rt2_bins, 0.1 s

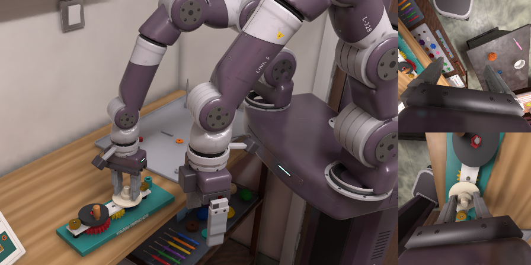R 450 -167 71, 0 0 -100, 73 -68 0, 41. L 378 169 232, 0 0 -100, 0 100 0, 94. Base. Camera 623 717 743, -33 -81 -48, -93 36 5

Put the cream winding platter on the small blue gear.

0 128 127 134 128 128 128 134 128 128 128 128 128 128 0 128 128 128
